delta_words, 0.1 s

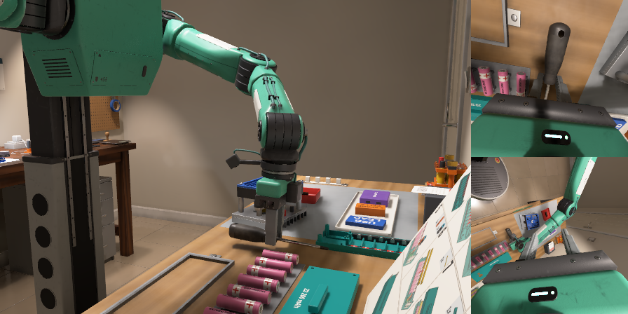R -125 -254 809, 30 71 64, 31 -71 64, 50. L 74 277 767, -6 100 2, 41 0 91, 26. Base. Camera 309, 0 15 99, 100 1 0

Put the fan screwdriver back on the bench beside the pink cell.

R right 0 L right 1 down 16 away 1 tipaway 0 close 26 B500500500
